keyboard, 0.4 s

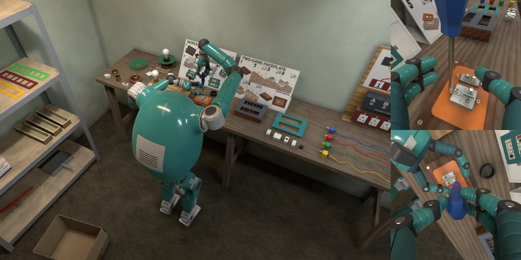R 48 1126 1554, -1 100 3, 79 -1 62, 15, tips 0 -17 145, 12 14 146, -12 16 146. L 45 1256 1549, 94 33 -11, -12 1 -99, 49, tips 0 34 145, 12 -33 146, -12 -32 146. Base. Camera 2171, 0 73 68, 100 0 0

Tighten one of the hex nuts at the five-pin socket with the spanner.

R> s4 q47 x15 L> x1
